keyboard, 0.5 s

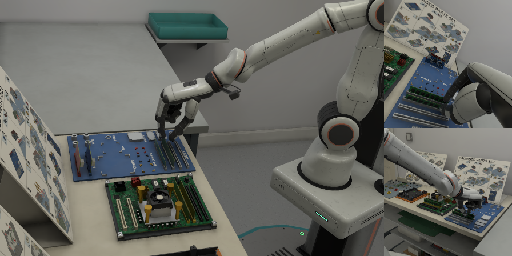R 7 729 1237, -23 97 -11, -97 -23 -7, 0, tips 21 52 177, 23 81 178, 9 59 101, -14 58 88, -31 56 82. Base. Camera 791, 5 49 87, 99 -11 0

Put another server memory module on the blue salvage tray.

> d10 r14 s41 k1 e3 l2 middle 0 0 3 ring 0 0 3 little 1 -1 1
